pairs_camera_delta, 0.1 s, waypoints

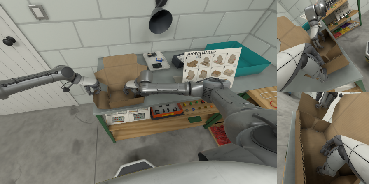R -58 19 813, 1 62 78, -88 -36 30, 45, tips 13 18 134, 25 80 134, 7 78 135, -11 45 65. L -277 11 730, 5 62 78, -95 27 -15, 0, tips 17 -33 122, 21 -47 120, 7 -47 71, -10 -44 63. Base. Head -13 51. Camera 1442, 0 -63 -78

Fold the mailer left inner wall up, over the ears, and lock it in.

R: position x=+3 y=+10 z=+12 rotation rx=-0.1 ry=-0.1 rz=+0.0 grip=-15 thumb thumb_x=+0 thumb_y=+6 thumb_z=+0 index index_x=+0 index_y=-1 index_z=+0 middle middle_x=+0 middle_y=+1 middle_z=+1 ring ring_x=+0 ring_y=+0 ring_z=+0 | L: position x=+6 y=-10 z=-14 rotation rx=-0.3 ry=-1.0 rz=+0.2 thumb thumb_x=+1 thumb_y=-18 thumb_z=-7 index index_x=+3 index_y=+14 index_z=-10 middle middle_x=+0 middle_y=+0 middle_z=-2 ring ring_x=+0 ring_y=+0 ring_z=+0 | base forward=+0 left=+1 turn_left=+0.0 | head pan=+0.6 tilt=-0.1
